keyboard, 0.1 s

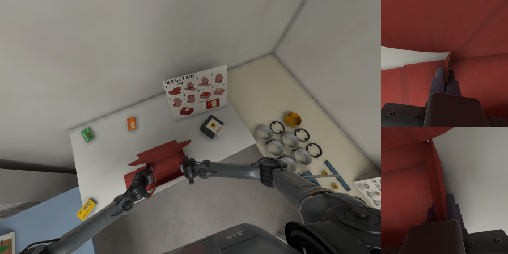R -29 941 128, -13 94 33, 92 0 38, 13. L -263 919 76, -5 84 54, 100 0 9, 6. Base. Camera 965, 0 93 36, 100 0 0

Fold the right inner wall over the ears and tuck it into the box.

R> a1 f1 x7 L> z24
